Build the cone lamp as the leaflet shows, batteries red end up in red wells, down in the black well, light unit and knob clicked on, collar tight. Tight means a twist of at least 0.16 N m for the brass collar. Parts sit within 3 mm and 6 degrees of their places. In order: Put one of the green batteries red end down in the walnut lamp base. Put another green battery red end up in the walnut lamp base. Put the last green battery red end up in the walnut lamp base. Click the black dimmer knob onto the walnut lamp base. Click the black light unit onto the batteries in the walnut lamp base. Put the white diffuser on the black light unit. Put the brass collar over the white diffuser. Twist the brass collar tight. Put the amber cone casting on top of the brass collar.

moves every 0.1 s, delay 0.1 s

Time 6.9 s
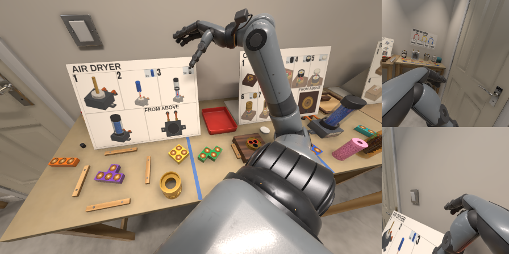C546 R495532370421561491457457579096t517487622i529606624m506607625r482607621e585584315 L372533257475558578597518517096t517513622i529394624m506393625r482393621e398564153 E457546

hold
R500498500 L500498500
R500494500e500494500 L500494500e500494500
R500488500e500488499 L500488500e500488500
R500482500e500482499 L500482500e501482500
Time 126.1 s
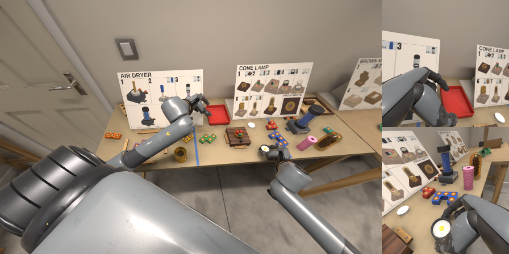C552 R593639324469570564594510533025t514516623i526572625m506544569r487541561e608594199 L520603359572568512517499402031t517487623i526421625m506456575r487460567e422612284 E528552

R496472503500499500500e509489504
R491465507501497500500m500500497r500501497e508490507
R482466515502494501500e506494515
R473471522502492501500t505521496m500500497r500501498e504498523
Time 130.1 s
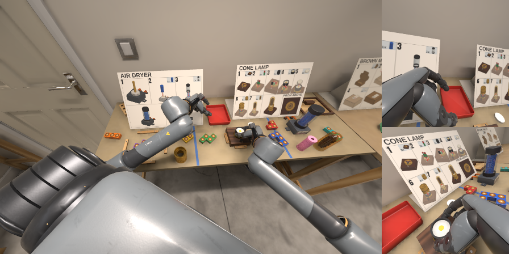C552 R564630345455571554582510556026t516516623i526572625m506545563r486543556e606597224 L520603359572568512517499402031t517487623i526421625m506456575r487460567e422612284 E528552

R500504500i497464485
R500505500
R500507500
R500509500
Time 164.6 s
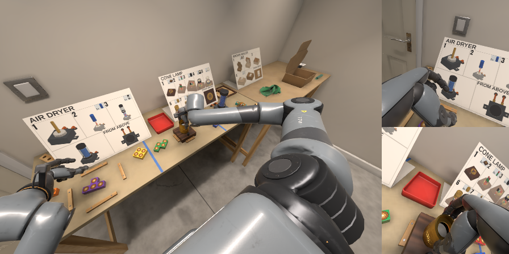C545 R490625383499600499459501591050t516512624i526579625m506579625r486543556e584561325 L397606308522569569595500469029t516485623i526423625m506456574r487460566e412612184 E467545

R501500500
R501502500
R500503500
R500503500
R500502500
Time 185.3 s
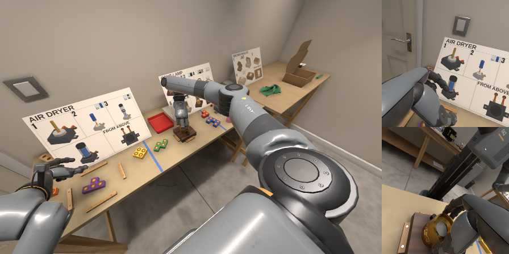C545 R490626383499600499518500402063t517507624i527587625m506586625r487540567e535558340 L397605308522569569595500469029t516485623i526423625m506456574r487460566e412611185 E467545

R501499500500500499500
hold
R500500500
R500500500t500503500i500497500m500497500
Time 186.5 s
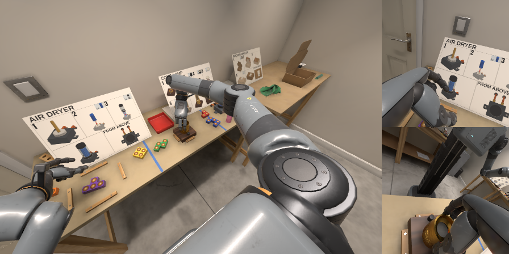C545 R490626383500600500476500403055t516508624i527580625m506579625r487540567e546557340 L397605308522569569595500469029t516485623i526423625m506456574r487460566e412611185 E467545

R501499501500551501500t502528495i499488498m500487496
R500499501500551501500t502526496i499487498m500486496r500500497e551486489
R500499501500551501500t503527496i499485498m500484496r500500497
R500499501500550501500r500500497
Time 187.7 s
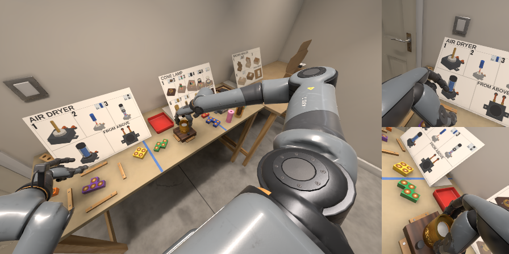C545 R490627383501600500413501549050t516512624i526579625m506579625r487541557e581540327 L397605308522569569595500469029t516485623i526423625m506456574r487460566e412611185 E467545

R500499500500530501500
R500499500500535500500
R500499500500543500500
R500499500501549501500
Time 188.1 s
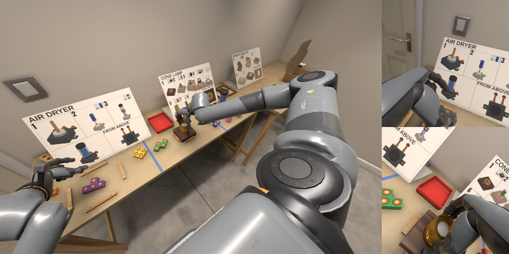C545 R490627382501600499446501584050t516512624i526579625m506579625r486542556e580545328 L397605308522569569595500469029t516485623i526423625m506456574r487460566e412611185 E467545

R500500500501550501500e476513514
R499500500500551500500
R499500500500551500500
R499500499500551500500e461516515
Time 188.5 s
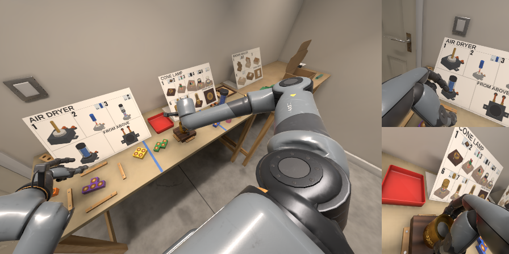C545 R490627383500600500517500598050t515512624i526579625m506579625r486542556e569552335 L397606308522569569595500469029t516485623i526423625m506456574r487460566e412611185 E467545

R500500499499550500500t505527495
R499500498499537499500
R499499498500517499500
hold
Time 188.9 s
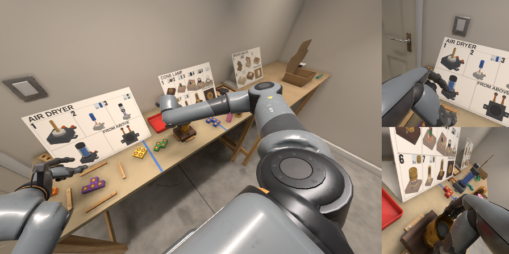C545 R491626383500600500571499571050t516512624i526579625m506579625r486542556e557556338 L397605308522569569595500469029t516485623i526423625m506456574r487460566e412611185 E467545

R499499499499500500500
hold
Rt502526496i499486498m500486496
Rt501512499i499493499m500493498
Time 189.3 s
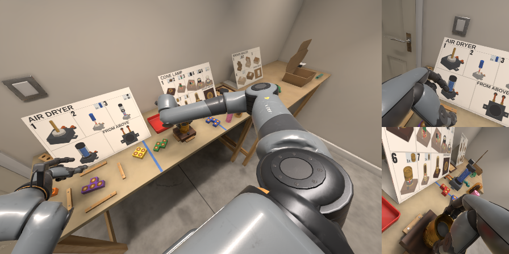C545 R490626383501600500571500570050t517512624i526579625m506579625r486542556e557556338 L397605308522569569595500469029t516485623i526423625m506456574r487460566e411611185 E467545

R499499499500498500500t500499500i500501500m500499500
R499499499500494500500m500501500
R499500499500488500500t500498500i500501500m500501500
R499500499500480500500t500498500i500501500m500502500e516491496
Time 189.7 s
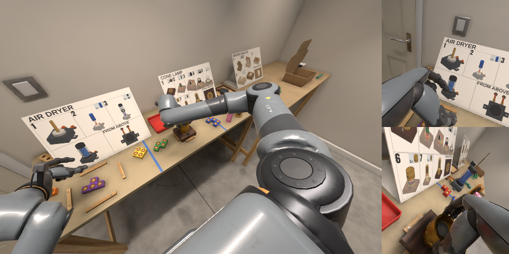C545 R490626383501600500565500576055t517510624i527581625m506581625r486542556e559555338 L397605308522569569595500469029t516485623i526423625m506456574r487460566e411611185 E467545

R499500500500471500500t500497500i500503500m500502500
R500500500500462500500t500496500i501506500m500506500r500499504
R501500500500455500500t500498500m500506499r500499505
R501500500500451500500i500503500m500504499r500500506e536483485
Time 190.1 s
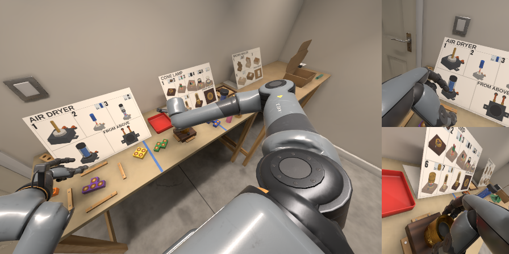C545 R490627383501600500517500599063t517506624i527586625m506586625r487541559e570551334 L397605308522569569595500469029t516485623i526423625m506456574r487460566e412611185 E467545

R501500500500450500500m500500499r500499506 Le500500500
R502500499500450500500t500501500i500499500m500499500r500499505
R501500500500450501500
R501499501500456501500e510483492
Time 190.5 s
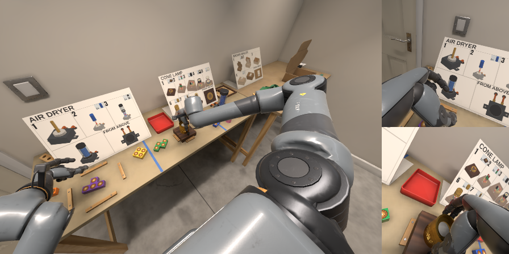C545 R490627382501600500446500584063t517507624i527587625m506587624r487541566e581545328 L397605308522569569595500469029t516485623i526423625m506456574r487460566e412611185 E467545

R501499501500465501500r500500501
R501499501500470501500
R501500501500472500500
R501499501500473500500
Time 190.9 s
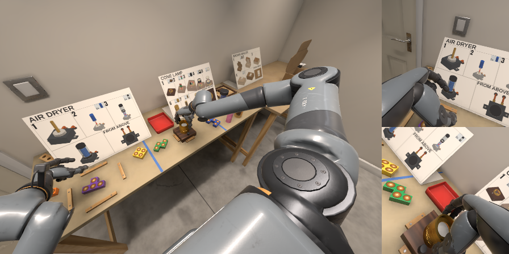C545 R490627383500600501413500549063t517507624i527586625m506587624r487541566e580540328 L397605308522569569595500469029t516485623i526423625m506456574r487460566e412611185 E467545

R500499500500473500500e489495506
R499500500500473500500
R499500500500471499500
R500500498499464499500e483513511
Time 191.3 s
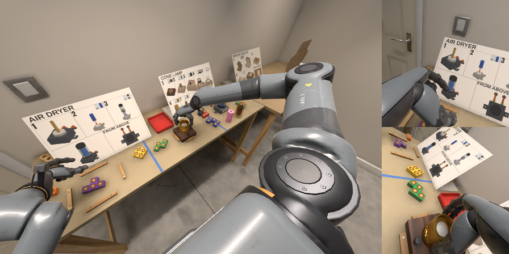C545 R490627383500600501401500511063t517507624i527586625m506587624r487541566e576540330 L397605308522569569595500469029t516485623i526423625m506456574r487460566e412611185 E467545

R500500498499458500500
R499500499500454500500
R500501499500451499500
R500500499500449499500e455518515
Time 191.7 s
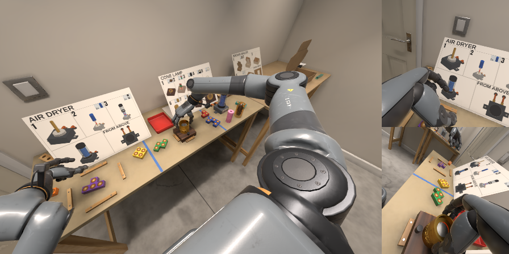C545 R490626383499600501415500447063t517507624i527586625m506587624r487541566e564548336 L397605308522569569595500469029t516485623i526423625m506456574r487460566e411611185 E467545

R500501499499450499500
R500501500500450498500
R501501499500450498500e448510504
R501501499501449498500
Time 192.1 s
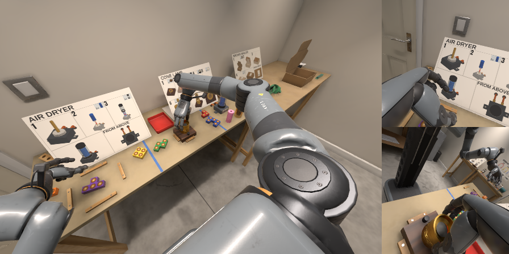C545 R490626383498600499473499404063t517507624i527586625m506587624r487541566e544554340 L397605308522569569595500469029t516485623i526423625m506456574r487460566e412611185 E467545

R501500499501453498500
R501500500501470498500
hold
hold
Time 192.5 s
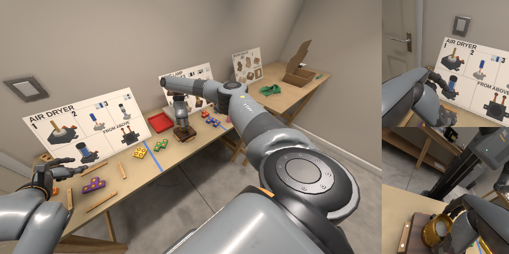C545 R490626383499600500518500402063t517507624i527586625m506587624r487541566e534556340 L397605308522569569595500469029t516485623i526423625m506456574r487460566e412611185 E467545

R502500500500500499500
hold
Rt500503500i500498500m500497500
R500500500500501500500t500505500i500496500m500495500
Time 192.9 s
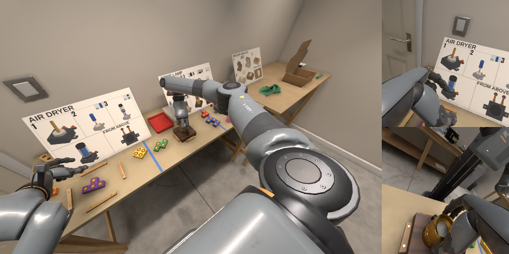C545 R490626383500600499518500402062t517508624i527586625m506586624r487541566e533556340 L397605308522569569595500469029t516485623i526423625m506456574r487460566e412611185 E467545

R500500500500503500500m500495500
R500500500500506500500t500499500i500496500m500495500
R500500500500511500500i500496500m500495500e506496500
R501500499500522500500i500495500m500495500
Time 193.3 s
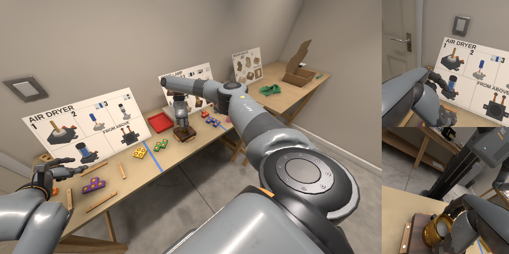C545 R490627383500600500509500400056t517508624i527581625m506580624r487541566e534556340 L397605308522569569595500469029t516485623i526423625m506456574r487460566e412611185 E467545

R501499500500533500500i500499500m500495500
R501500501500542500500t500501500m500499500
R501499501500548501500t501512500i500496500m500496499r500500499e547491498
R501499501500550501500t501522498i499490499m500491498r500500497
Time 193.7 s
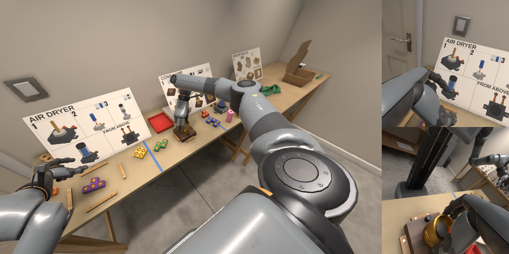C545 R490627383500600500453500412054t516509624i527580625m506579625r487541566e549553340 L397605308522569569595500469029t516485623i526423625m506456574r487460566e412611185 E467545

R501499501500551501500t502528496i499486498m500487496e550484490
R501499500500551501500r500500497
R501498500500550501500t503527495i499484497m500484496r500500497
R501498500500548501500e535479484
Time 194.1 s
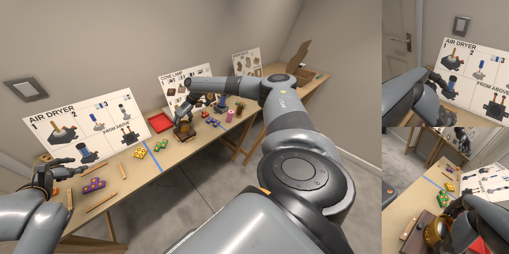C545 R490627383501600500406501467051t516511624i526579625m506578624r487541563e569547334 L397606308522569569595500469029t516485623i526423625m506456574r487460566e412611184 E467545

R501499501500545501500r500500497
R501498500501538501500m500485496r500500497e516478489
R501498500501530501500
R500498500500525501500r500501497e505484494
